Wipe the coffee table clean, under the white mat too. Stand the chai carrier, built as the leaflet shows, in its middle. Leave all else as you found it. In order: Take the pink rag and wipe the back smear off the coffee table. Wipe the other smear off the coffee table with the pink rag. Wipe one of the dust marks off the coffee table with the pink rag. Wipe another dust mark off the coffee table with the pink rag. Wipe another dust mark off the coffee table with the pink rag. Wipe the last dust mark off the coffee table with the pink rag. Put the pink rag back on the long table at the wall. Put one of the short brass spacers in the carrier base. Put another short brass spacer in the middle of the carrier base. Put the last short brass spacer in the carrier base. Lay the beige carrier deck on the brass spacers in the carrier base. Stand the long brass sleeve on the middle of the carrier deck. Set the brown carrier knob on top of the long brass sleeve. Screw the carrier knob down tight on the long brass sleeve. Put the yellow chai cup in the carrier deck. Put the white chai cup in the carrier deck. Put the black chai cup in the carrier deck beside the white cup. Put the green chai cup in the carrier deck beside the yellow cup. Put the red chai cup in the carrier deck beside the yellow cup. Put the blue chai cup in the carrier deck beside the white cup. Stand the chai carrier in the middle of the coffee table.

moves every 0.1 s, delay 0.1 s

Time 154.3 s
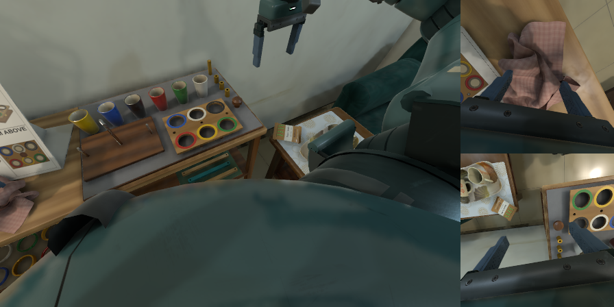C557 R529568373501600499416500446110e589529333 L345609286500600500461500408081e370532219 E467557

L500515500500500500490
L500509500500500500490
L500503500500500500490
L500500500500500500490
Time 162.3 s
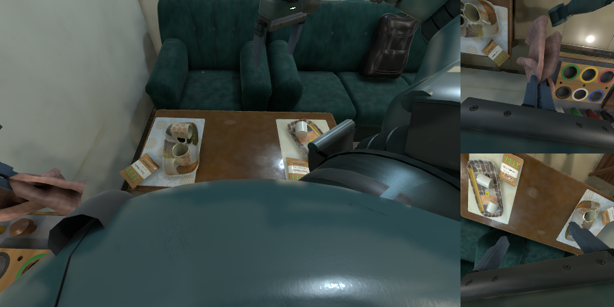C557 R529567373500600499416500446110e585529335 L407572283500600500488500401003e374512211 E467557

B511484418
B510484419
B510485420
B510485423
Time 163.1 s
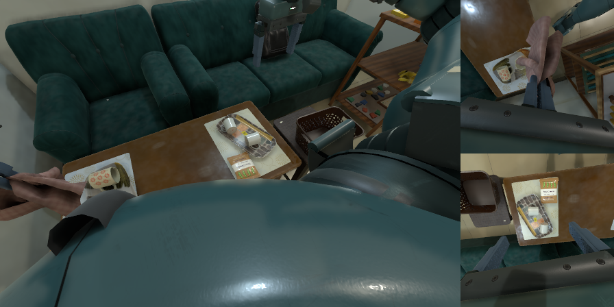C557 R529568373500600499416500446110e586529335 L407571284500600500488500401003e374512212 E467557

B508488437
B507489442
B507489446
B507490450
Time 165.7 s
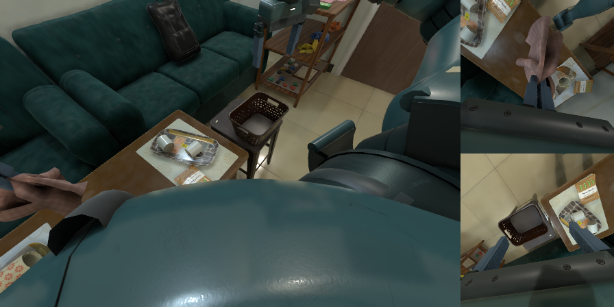C557 R529568373501600499416500446110e589529333 L407572283500600500488500401003e373512217 E467557

R500524500e501522500 L500524500e500523500
R500523500e500522500 L500523500e500522500
R500521500e500522500 L500521500e500521500
R500521500e500522500 L500520500e500521500
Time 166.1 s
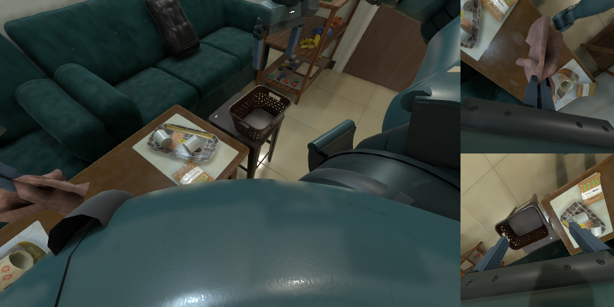C557 R529569373501600499416500446110e589529333 L407573283500600500488500401003e373513217 E467557

R500520500e500521500 L500520500e500521500
R500522500e500521500 L500522500e500522500
R500521500e500521500 L500521500e500522500
R500520500e500521500 L500520500e500521500
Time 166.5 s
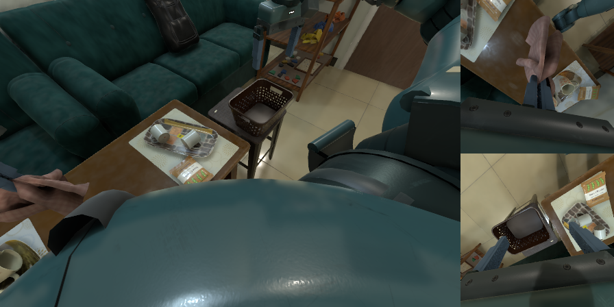C557 R529569373501600499416500446110e589528333 L407573283500600500488500401003e373511217 E467557

R500520500e500521500 L500520500e500520500
R500521500e500521500 L500521500e500520500
R500520500e500520500 L500520500e500520500
R500518500e500519500 L500518500e500520500
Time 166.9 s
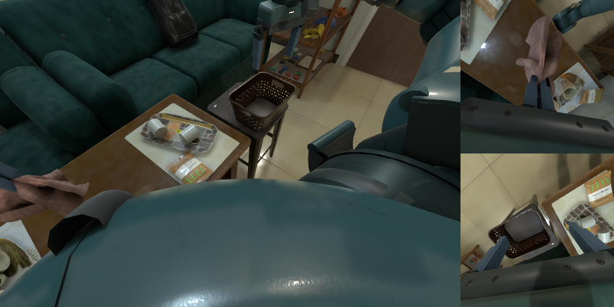C557 R529569373501600499416500446110e589528333 L407573283500600500488500401003e373512217 E467557

R500514500e499518500 L500514500e501518500
R500508500e499512500 L500508500e501511500
hold
R500500500
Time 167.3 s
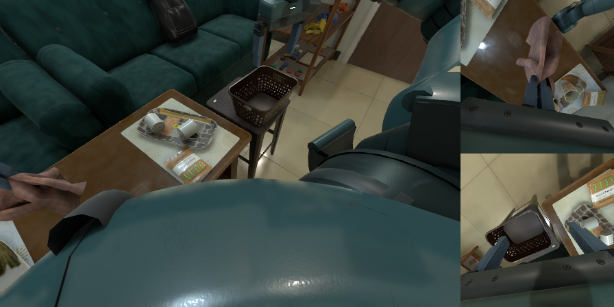C557 R529567373500600499416500446110e589529333 L407571283500600500488500401003e374512216 E467557

hold
hold
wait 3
E512498
E537495
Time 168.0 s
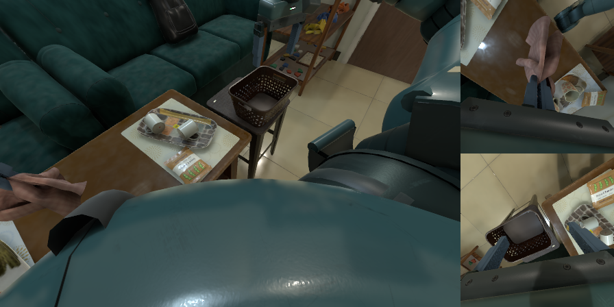C557 R530568372501600499415500447110e590529332 L408572284500600500487500401003e373512218 E467557

E570491
E602488
E626484
E640482
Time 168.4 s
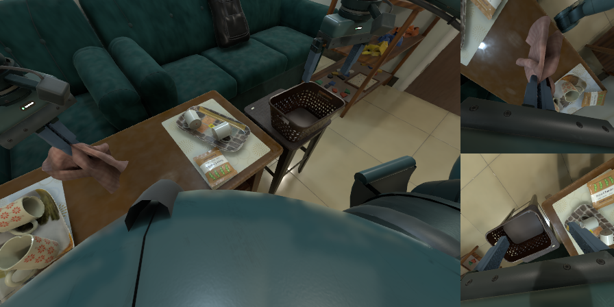C555 R570568355500600499403500475110e615529299 L427572309500600500457500409003e374513256 E485555

E642482
E632484
E609487
E577490
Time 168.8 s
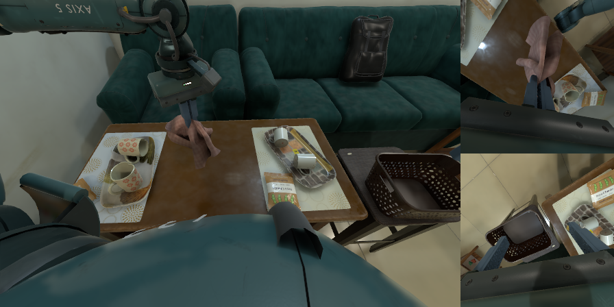C550 R628569284500600499408500540110e629531212 L487573336500600500411500455003e412514327 E523550

hold
hold
hold
hold
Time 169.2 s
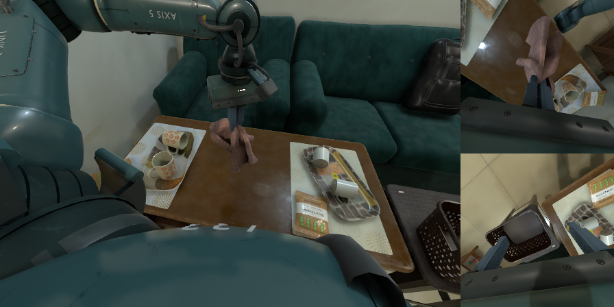C549 R634570265499600499415500553110e624531193 L501574336500600500405500468003e427514338 E531549

hold
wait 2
L503513510501499499500
L506526521502497499500
L508535529503495499500
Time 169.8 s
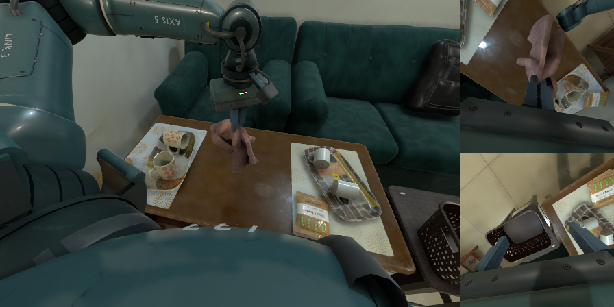C549 R634570264499600499415500553110e624531193 L503579341501600501406501466003e428517339 E532549

L509539532504495498500
L509542534504495497500
L509542534504495497500e512515507
L509541534504495498500
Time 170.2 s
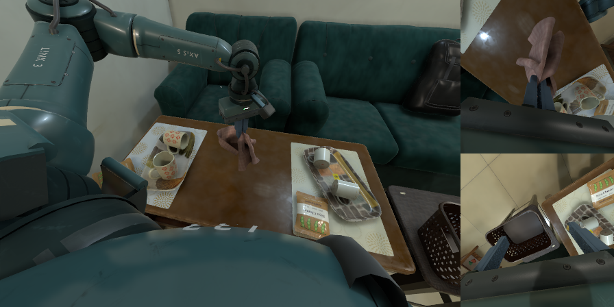C549 R634570264500600499415500553110e624531193 L506595353503600506409505460003e431523342 E532549

L509541535504495498500
L509542535504495498500
L509542534505495497500
L509541534505495497500
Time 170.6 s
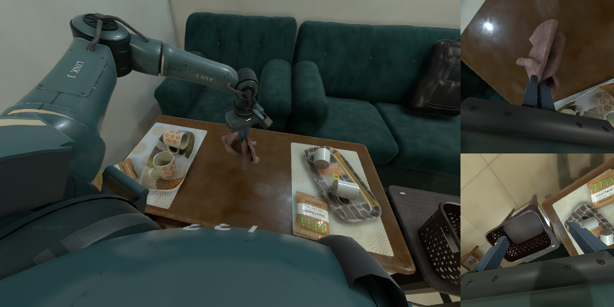C549 R634570264500600499415500553110e624531193 L510614369504599512412509453003e439531345 E532549

L509541534504494498500
L509542533504494498500
L507543533505495497500e525526501
L502545530507497497500
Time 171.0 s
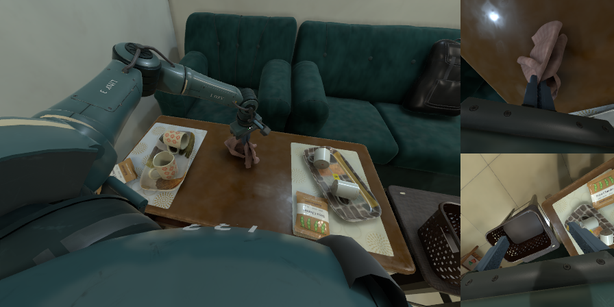C549 R634570264500600499415500553110e624531193 L514632383506598518417515447003e449542347 E532549

L496545527509498498500
L488536529510497497500
L481524534511497495500
L475512539511496493500
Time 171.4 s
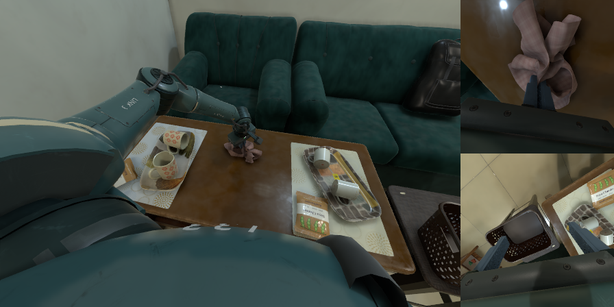C549 R634570264499600499415500553110e624531193 L511649397509595531419525446003e455553346 E532549

L472504543511495492500
L470504544511494492500
L472504543511495492500
L488504538511496492500
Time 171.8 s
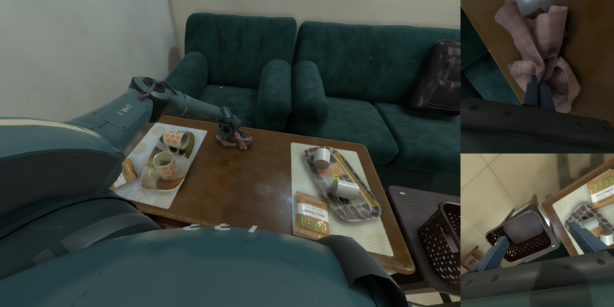C549 R634570264499600499415500553110e624531193 L499650416518586547428544447003e449558345 E532549

L506504529511497492500
L521505504504497495500
L529506478494496498500
L533506461487495499500
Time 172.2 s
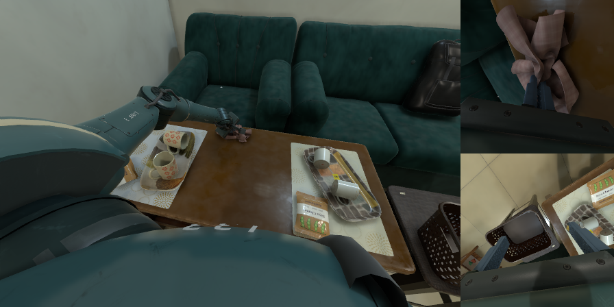C549 R634570264500600499415500553110e624531193 L503650423523579556435556448003e452563344 E532549

L532506452484494500500e510490503
L526506448484494501500e506489502
L518505447486494501500e501489502
L510505445488493501500
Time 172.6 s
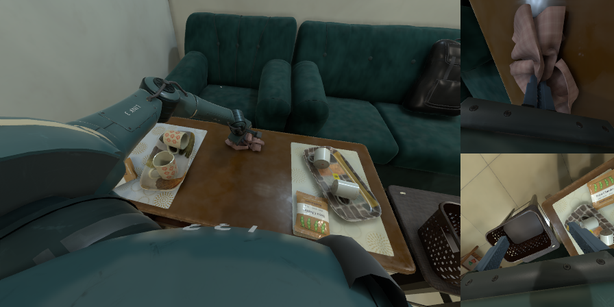C549 R634570264500600499415500553110e624531193 L515650401518590540441542431003e455557345 E532549

L504505444489492502500
L501505443490492502500
L500505443491493502500
L500504443491493502500
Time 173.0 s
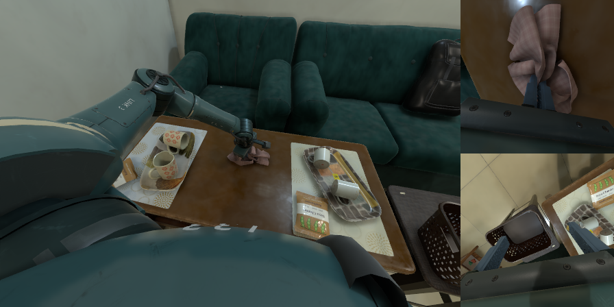C549 R634570264499600499415500553110e624531193 L516650381513594531448533421003e452554346 E532549

L500504444490493502500
L500505444490493502500
L502504444491492502500
L511504447491493502500e515505499
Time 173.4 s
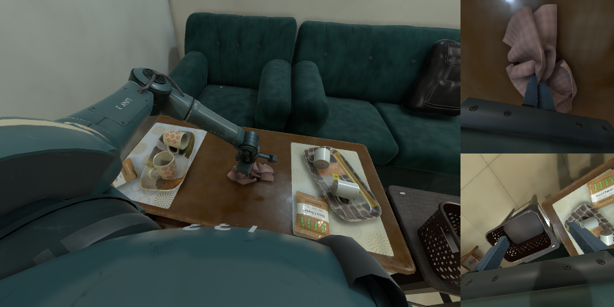C549 R634570264499600499415500553110e624531193 L517651355508598520458521412003e451554346 E532549

L521504452492493501500e524507498
L529504456493493500500e530510496
L535504459493494500500
L538504462493494500500
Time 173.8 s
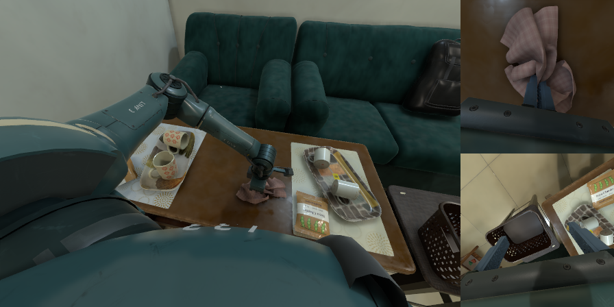C549 R634569264500600499415500553110e624531193 L527651338506599512466513407003e460556345 E532549

L538504468494494500500
L534504491495496500500
L525504517496498500500
L500504532
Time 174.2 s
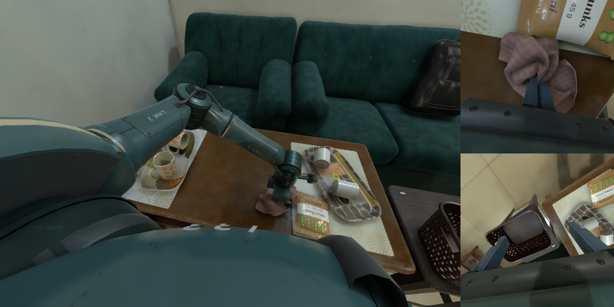C549 R634569264500600499415500553110e624531193 L542651331505600505472506404003e474560341 E532549

L478504533498500500500
L479504521
L490504507
hold
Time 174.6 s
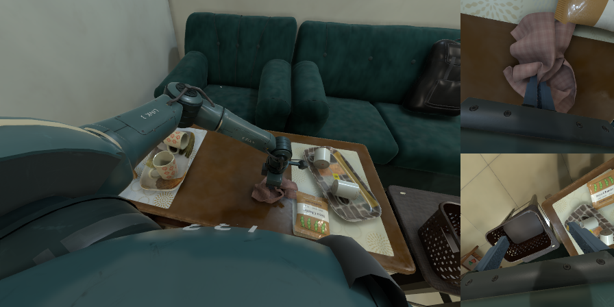C549 R634569264499600499415500553110e624531193 L538651342506600503473504404003e468560342 E532549

hold
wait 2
L495504503
L482504515499500501500
L468503527498499501500
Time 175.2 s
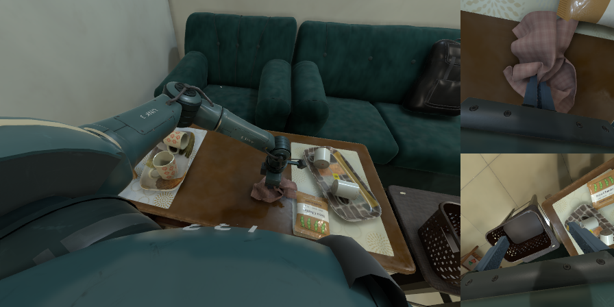C549 R634569264499600499415500553110e624531193 L536651343506600503472504404003e468560343 E532549

L461497531497499501500
L462488528e467485506
L466472520499499500500
L471459513499498499500
